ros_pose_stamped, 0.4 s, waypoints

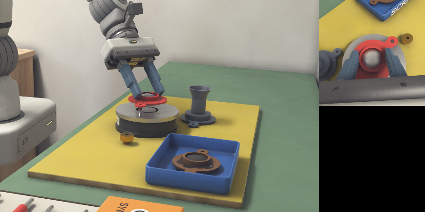R 513 -190 92, 52 -50 -69, -69 -72 0, 45. Camera 694 -1129 325, -16 95 -27, 98 18 4
pose: {position: {x: 0.5130, y: -0.1895, z: 0.0920}, orientation: {x: 0.855, y: -0.341, z: 0.363, w: 0.147}}
gripper: {position: 0.0448}

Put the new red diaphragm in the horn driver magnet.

pose: {position: {x: 0.5128, y: -0.1897, z: 0.0756}, orientation: {x: 0.855, y: -0.341, z: 0.363, w: 0.147}}
gripper: {position: 0.0402}
